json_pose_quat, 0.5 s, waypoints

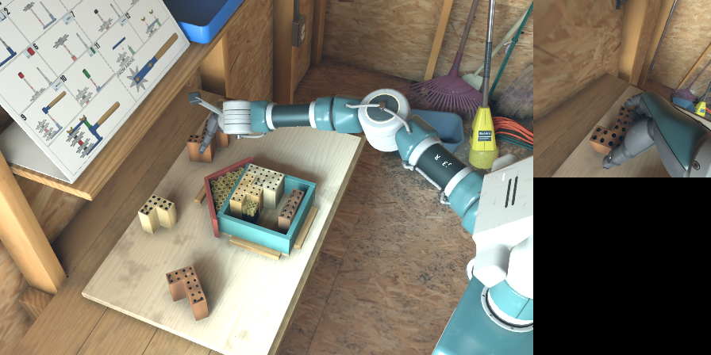R 818 -267 85, 44 21 -87, 43 -90 0, 72, tips 15 -12 123, 16 105 124, 6 44 74, -10 40 66, -21 39 60. Base. Camera 116 481 1077, 38 -54 -75, -82 -57 -1
{"arm": {"position": [0.818, -0.267, 0.085], "rotation": [0.054, -0.945, -0.212, -0.244], "gripper": 0.072, "thumb": [0.015, -0.012, 0.123], "index": [0.016, 0.105, 0.124], "middle": [0.006, 0.044, 0.074], "ring": [-0.010, 0.040, 0.066], "little": [-0.021, 0.039, 0.060]}, "base": [0.000, 0.000, 0.000]}

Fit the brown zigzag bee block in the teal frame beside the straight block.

{"arm": {"position": [0.818, -0.267, 0.086], "gripper": 0.057, "thumb": [0.015, -0.002, 0.125], "index": [0.015, 0.096, 0.126], "ring": [-0.010, 0.041, 0.066], "little": [-0.021, 0.039, 0.059]}}
